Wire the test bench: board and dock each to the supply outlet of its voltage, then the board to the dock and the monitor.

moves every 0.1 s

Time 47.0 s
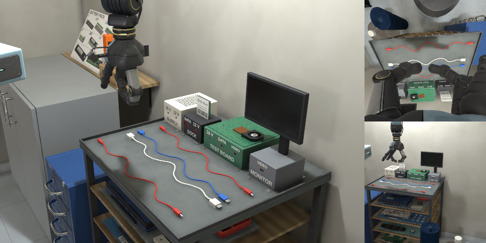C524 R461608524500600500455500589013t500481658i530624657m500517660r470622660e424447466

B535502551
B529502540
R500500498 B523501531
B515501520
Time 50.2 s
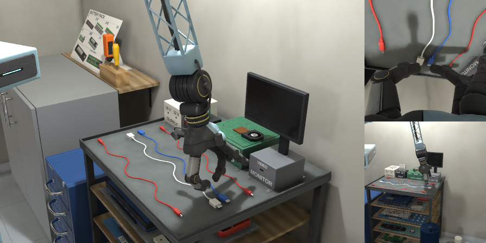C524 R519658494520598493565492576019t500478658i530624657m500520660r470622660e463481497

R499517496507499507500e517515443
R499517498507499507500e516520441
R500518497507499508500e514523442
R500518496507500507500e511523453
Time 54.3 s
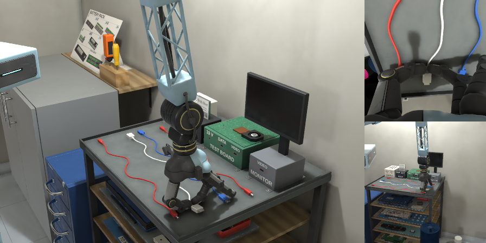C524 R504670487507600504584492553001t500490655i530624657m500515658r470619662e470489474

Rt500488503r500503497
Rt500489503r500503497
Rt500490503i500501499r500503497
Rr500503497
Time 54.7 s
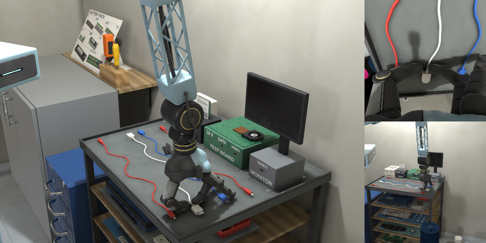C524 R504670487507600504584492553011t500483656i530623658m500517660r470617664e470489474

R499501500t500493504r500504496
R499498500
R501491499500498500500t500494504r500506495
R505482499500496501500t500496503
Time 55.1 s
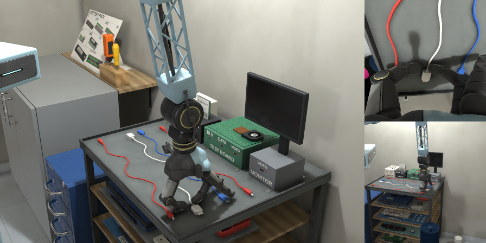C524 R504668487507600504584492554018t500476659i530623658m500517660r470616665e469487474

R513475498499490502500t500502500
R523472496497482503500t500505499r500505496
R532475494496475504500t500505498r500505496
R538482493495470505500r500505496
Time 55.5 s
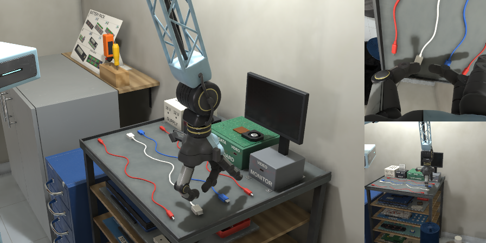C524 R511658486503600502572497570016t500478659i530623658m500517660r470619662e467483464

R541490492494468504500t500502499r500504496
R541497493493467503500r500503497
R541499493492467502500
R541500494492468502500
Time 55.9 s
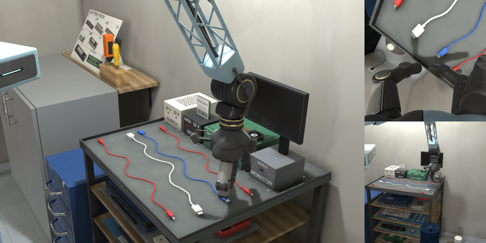C524 R531654482498600491524509597014t500480658i530623658m500517660r470624657e470492458

R539499494493469501500
R537498494493470499500
R530496495494475498500
R520497497496483498500
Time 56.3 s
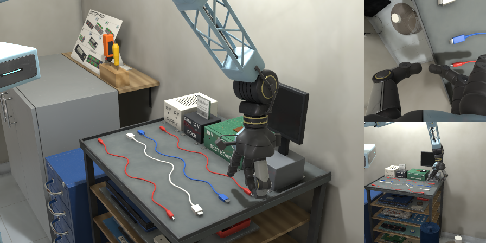C524 R545654479503598482485518597014t500480658i530623658m500517660r470625657e473500460

R512498498497490498500
hold
hold
hold
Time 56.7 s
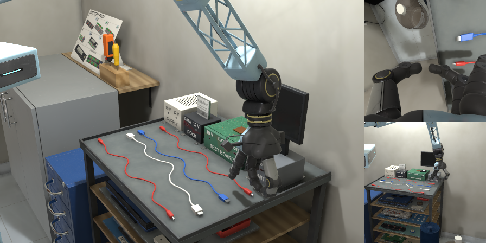C524 R550653478506598480473521594014t500480658i530623658m500517660r470625657e473500461

R499508498
R498517497501500501500
R498522497
R497521496
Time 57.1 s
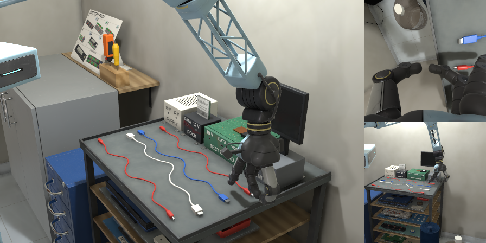C524 R549659477505598480473520594014t500480658i530623658m500517660r470625657e475505460

R492515494e502507497
R486509491e499498494
R480504486e496489493
R475501483e494484493
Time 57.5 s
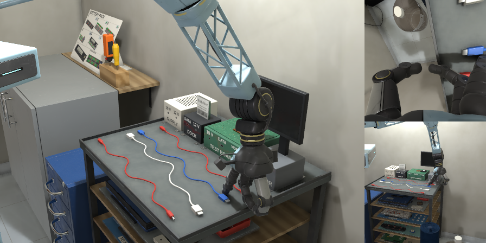C524 R544664473506598480473520594014t500480658i530623658m500517660r470625657e475504458

R473500482e494484494
R473499482i500502498e494485493
R476498484
R481494487500501500500i500503497
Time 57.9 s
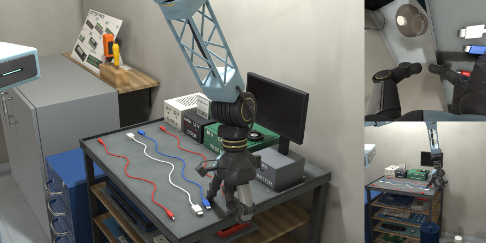C524 R533663466506598481473520594014t500480658i530623658m500517660r470625657e472497456

R489486496500504500500i500502498
R497480507502509499500
R499483518504519497500
R498490526505529495500
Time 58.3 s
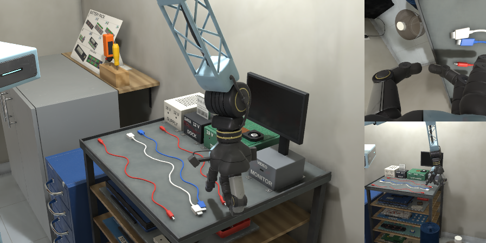C524 R530657468506598483489518598014t500480658i530623659m500517660r470625657e469490457

R496495531506533493500
R496495532505535492500
R496495532504535492500
R495497532503535491500
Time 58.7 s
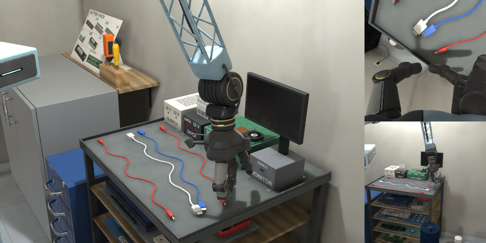C524 R528655482509599486541509591014t500480658i530623659m500517660r470625657e468485473

R496497530501534491500
R496496529500532492500
R496497525500526493500
R497498519499521494500
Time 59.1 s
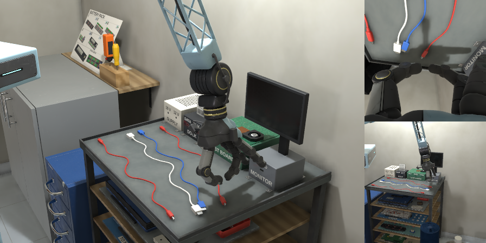C524 R527654493513597482576502565014t500480658i530623659m500517660r470625657e464483497

R498498511499513497500
hold
R500500500
hold
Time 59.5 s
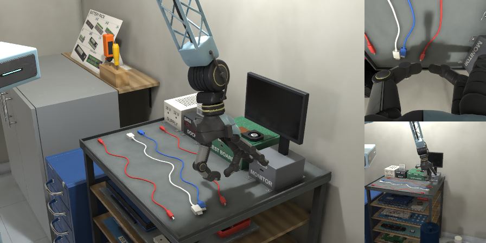C524 R526653496514597479585499553014t500480658i530623659m500517660r470625657e463483503

Ri500503497
hold
R500502499501502500500
R500509499505507501500
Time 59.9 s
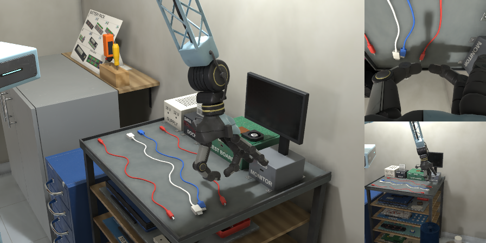C524 R526653497514597479585499552014t500480658i530622659m500517660r470625657e463484503

R499518499509512503500
R499527496514518505500e519521454
R500531497517520504500e519525451
R500527498513514502500e515523462
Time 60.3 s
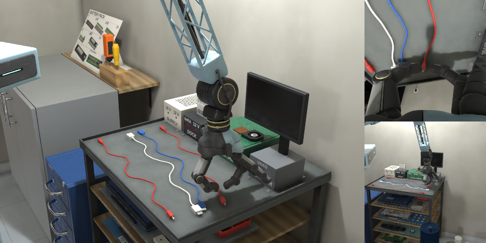C524 R526662496506599492594497533014t500480658i530622659m500517660r470625657e470492487

R500519499507507501500e509517477
R499512500e505511489
R499508499502501500500e503507495
Re501502498
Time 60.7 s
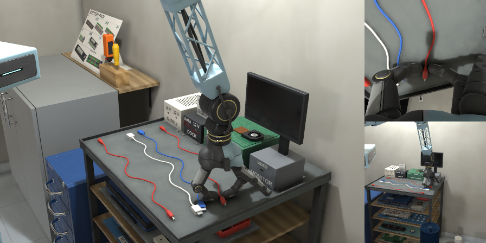C524 R525670497504600500597496523013t500481657i530622659m500517660r470625657e473497482

hold
hold
Rt500501501i500502498m500498500
Rt500503501m500495500
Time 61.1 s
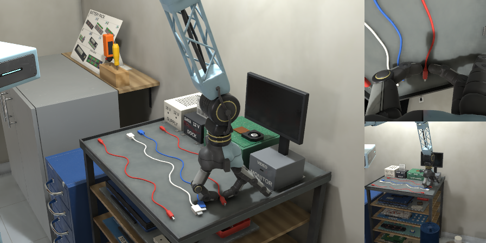C524 R525670497504600501597496523012t500481657i530622660m500517660r470625657e473497481

hold
Rt500503501m500495500
Rt500503501m500495500
Rm500495500
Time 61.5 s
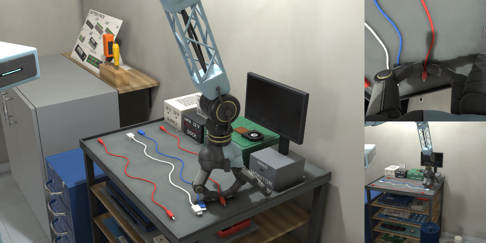C524 R525670496504600501597496523004t500484657i530621660m500512660r470625657e473497481

Rt500503499i500502498m500493496r500498502
Rt500511494i500499500m500480487r500493506
Rt500519488i500496503m500470477r500493506
Ri500494505m500473480r500492506
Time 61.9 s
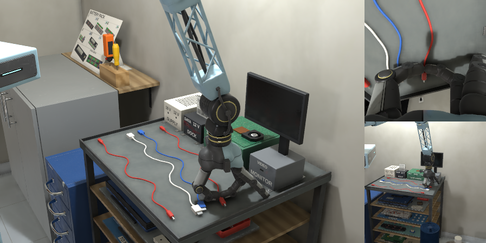C524 R525670496504600501597496523000t500486656i530616664m500508658r470620661e473497481

Rt500516491i500495503m500476483r500492506
R500499500t500513493i500497502m500479486r500492506
R500496500t500512494m500481489r500492505
R500490500t500510495i500495503m500484491r500493504
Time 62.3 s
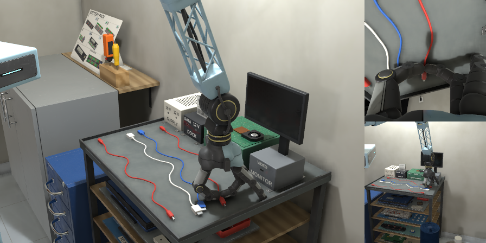C524 R526669496505600501597495523000t500487657i530612667m500508659r470611668e473496481

R498484502499497500500t500508496i500497502m500487493r500496503
R495478507499492499500t500506497i500499501m500490495r500500501
R490476514499485498500t500504498i500501499m500493497r500503498
R485475522499476498500t500503499i500503497m500495498r500505496
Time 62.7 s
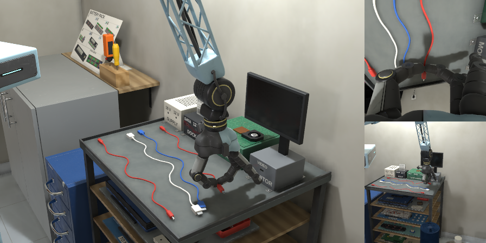C524 R523660501507600501592493539000t500486658i530610669m500508660r470609669e469488483

R481478527499470497500i500505496r500507495
R479483529500467496500
R480489530501466496500i500505497r500504497
R482494531501466497500r500502498
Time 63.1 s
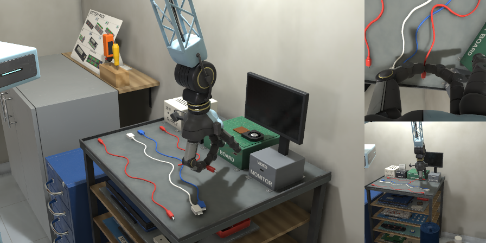C524 R514653514511599506561489578000t500486658i530616664m500508660r470615665e464479485

R485499534501467497500
R489500537502467497500r500502499
R492500539503466497500t500504498i500501499m500494497r500501500
R495501538503466497500
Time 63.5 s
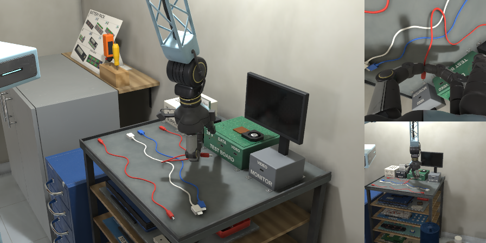C524 R510653530511598514514484598000t500486658i530617663m500507660r470618663e465480485

R495503538504467498500t500505497i500499500m500493496r500501499
R493506539504467498500t500506497i500498501m500492495
R492510536504467499500i500497502m500491495r500501499
R490513533504468499500
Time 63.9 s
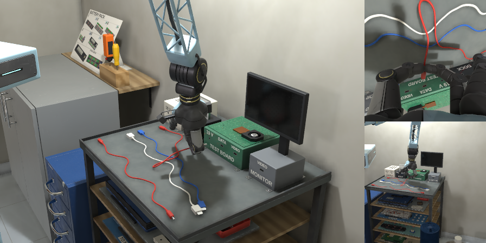C524 R506656547503597523464480591000t500487658i530615664m500507660r470616664e471491476

R491513528505473500500t500507496i500498502m500489494
R492509521504480500500
R495505512502488500500t500508496i500498502m500488493r500502498
R498502505501495500500t500508495i500497502m500487492r500502499
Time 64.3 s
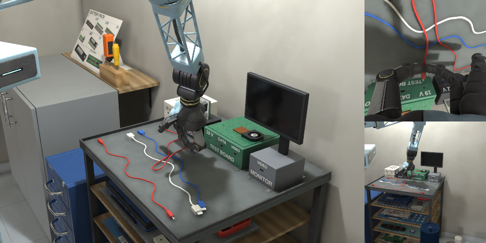C524 R504659555497596527441477578000t500487658i530614666m500507660r470615665e475503469

Rt500509495i500499501m500486492
Ri500499501m500486491r500501499
R499500500t500510494i500496502m500485490r500497502
Ri500496502m500484490r500492505
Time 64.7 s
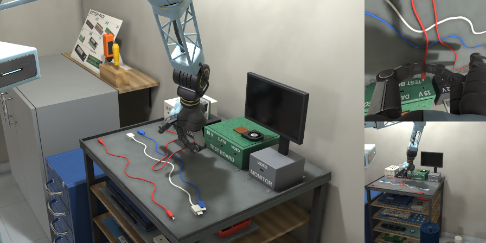C524 R504660555497596527441476577000t500487658i530611668m500507660r470615665e475504468

Ri500504497r500501499
R500500500i500517486r500513489
Ri500516487
hold
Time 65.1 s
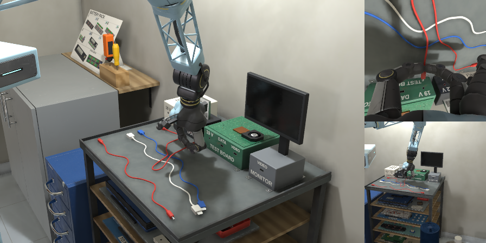C524 R504660555497596527441476578000t500487658i530624657m500507660r470624658e475504469

hold
hold
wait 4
R502499503499499503500
R505499506498499506500
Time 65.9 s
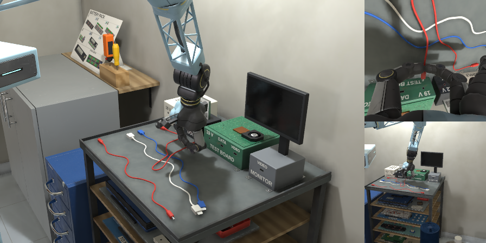C524 R504660555496596527441476577000t500487658i530626655m500507660r470626656e476506468

R510499509497498508500
R513498512496498509500e507530501
R512498511497499506500
R509499508499499503500
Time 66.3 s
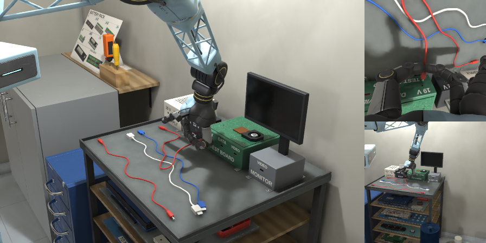C524 R508659560484596522443473577000t500487658i530626655m500507660r470626656e478516468

hold
R501500501
hold
hold
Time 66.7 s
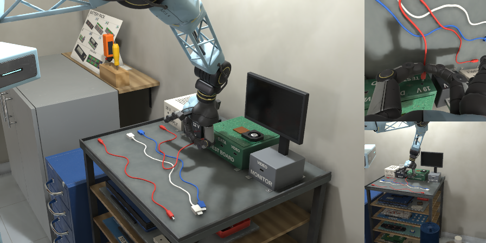C524 R509659561483596522442472577000t500487658i530626655m500507660r470626656e479518469

hold
hold
hold
hold
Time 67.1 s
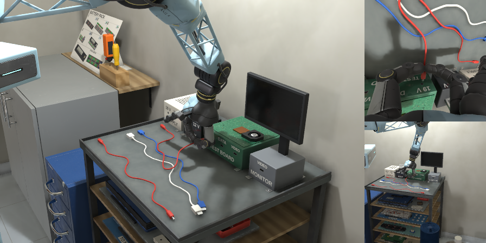C524 R509659561483596522442472577000t500487658i530626655m500507660r470626656e479518469

hold
hold
hold
hold
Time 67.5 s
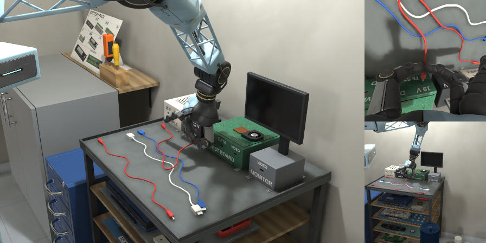C524 R509659561483596522442472577000t500487658i530626655m500507660r470626656e479518469

hold
hold
hold
hold
